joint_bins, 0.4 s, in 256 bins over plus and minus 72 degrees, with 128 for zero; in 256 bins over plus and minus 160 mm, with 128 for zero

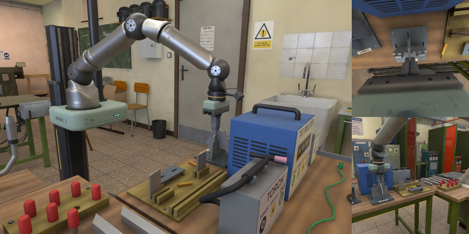R joints -13 55 2 67 -1 58 15, 679 157 98, 0 0 -100, -1 -100 0, 4. Torso joints 460. Camera 1088 -561 354, -62 75 -24, 77 64 1

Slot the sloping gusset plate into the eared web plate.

128 133 128 127 128 124 128 1 128
